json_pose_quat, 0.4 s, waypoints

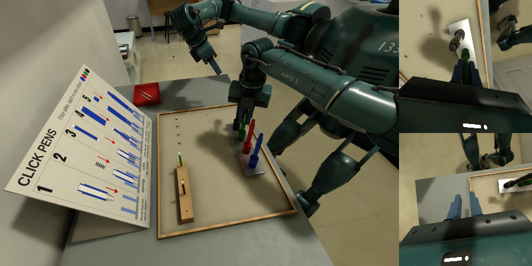R 355 -312 180, -51 15 -85, 28 96 0, 20. L 398 -96 111, 0 0 -100, -64 77 0, 13. Base. Camera 737 210 503, -34 -61 -72, -85 52 -3
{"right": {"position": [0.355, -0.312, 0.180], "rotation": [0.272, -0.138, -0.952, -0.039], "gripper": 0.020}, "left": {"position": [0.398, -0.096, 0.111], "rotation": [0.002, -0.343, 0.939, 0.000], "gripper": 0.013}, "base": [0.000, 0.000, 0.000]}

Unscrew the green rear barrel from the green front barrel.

{"right": {"position": [0.355, -0.313, 0.181]}, "left": {"rotation": [0.000, -0.644, 0.765, -0.003], "gripper": 0.008}}
